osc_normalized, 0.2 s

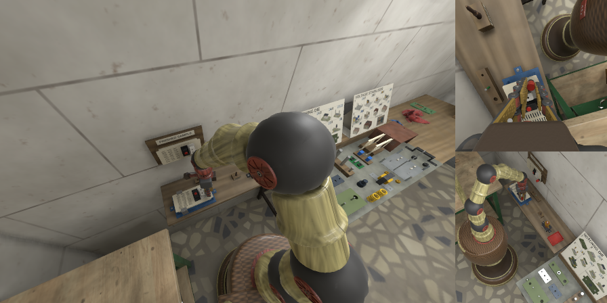R 414 227 987, -1 0 -100, -100 2 1, 17. Camera 52 182 1726, 64 -10 -76, -15 -99 0

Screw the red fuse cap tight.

[-0.002, -0.002, -0.002, -0.006, 0.002, -0.667, 0.51]
